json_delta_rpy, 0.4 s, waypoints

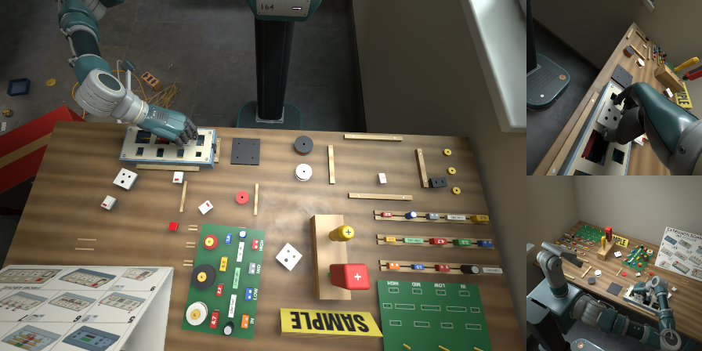R 404 -248 54, 1 0 -100, -1 100 0, 36, tips 15 12 124, 15 82 125, 6 44 74, -10 40 66, -22 39 59. Base. Camera 719 0 667, -33 -1 -95, -6 100 1

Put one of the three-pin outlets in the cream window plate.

{"arm": {"position": {"x": -0.4, "y": 4.2, "z": 13.1}, "rotation": {"roll": -0.1, "pitch": 0.0, "yaw": 0.0}, "grip": 0.36, "thumb": {"thumb_x": 0.0, "thumb_y": 0.1, "thumb_z": 0.0}, "index": {"index_x": 0.0, "index_y": -2.0, "index_z": 0.0}, "middle": {"middle_x": 0.0, "middle_y": 0.0, "middle_z": 0.1}, "ring": {"ring_x": 0.0, "ring_y": 0.0, "ring_z": -0.5}, "little": {"little_x": 0.4, "little_y": -0.1, "little_z": -0.9}}, "base": {"forward": 0.0, "left": -0.1, "turn_left": 0.0}}
